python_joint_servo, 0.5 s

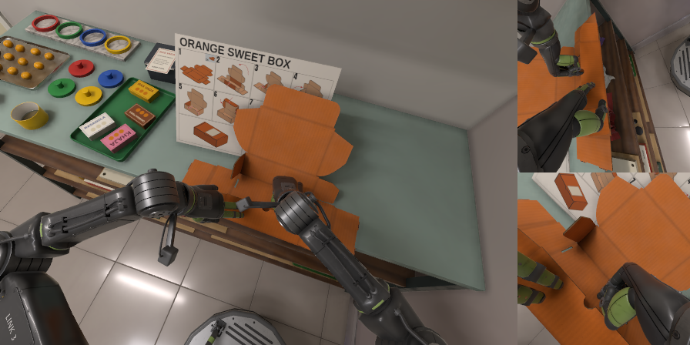R joints 84 -10 -81 63 56 -73 48, 527 185 876, -5 -2 -100, 89 45 -5, 0, tips 21 44 80, 17 47 124, 6 44 74, -10 40 66, -22 38 60. L joints 54 75 -38 123 84 -86 -12, 385 328 909, -1 35 -94, -62 73 28, 57, tips 34 -78 99, 27 -144 97, 6 -157 98, -9 -38 59, -21 -38 55. Torso joints 313. Base. Camera 275 140 1510, 43 19 -89, 51 -86 6
right.servo_j([1.473, -0.176, -1.412, 1.107, 0.977, -1.267, 0.844])
right.gripper.move(0.000)
right.move_thumb(0.021, 0.044, 0.080)
right.move_index(0.017, 0.047, 0.124)
right.move_middle(0.006, 0.044, 0.074)
right.move_ring(-0.010, 0.040, 0.066)
right.move_little(-0.022, 0.038, 0.060)
left.servo_j([0.940, 1.315, -0.668, 2.146, 1.462, -1.506, -0.216])
left.gripper.move(0.057)
left.move_thumb(0.034, -0.078, 0.099)
left.move_index(0.027, -0.144, 0.097)
left.move_middle(0.006, -0.157, 0.098)
left.move_ring(-0.009, -0.038, 0.059)
left.move_little(-0.021, -0.038, 0.055)
torso.move(0.313)
base.move(0.000, 0.000, 0.000)

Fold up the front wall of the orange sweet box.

right.servo_j([1.453, -0.187, -1.428, 1.086, 0.973, -1.256, 0.839])
right.move_index(0.013, 0.071, 0.128)
right.move_ring(-0.010, 0.040, 0.067)
left.servo_j([0.953, 1.280, -0.690, 2.125, 1.437, -1.559, -0.208])
left.gripper.move(0.041)
left.move_thumb(0.033, -0.078, 0.098)
left.move_middle(-0.002, -0.145, 0.111)
left.move_ring(-0.010, -0.038, 0.059)
